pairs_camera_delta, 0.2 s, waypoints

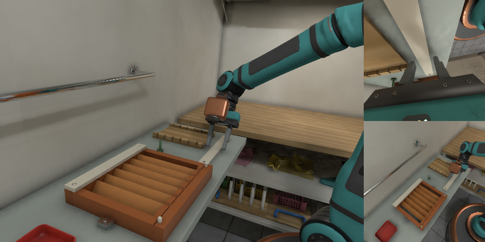R 119 80 835, -27 94 -19, 90 18 -39, 46. Camera 345, 6 -95 -30

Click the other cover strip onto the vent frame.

position x=+0 y=+7 z=+2 rotation rx=-0.5 ry=-0.2 rz=+0.3
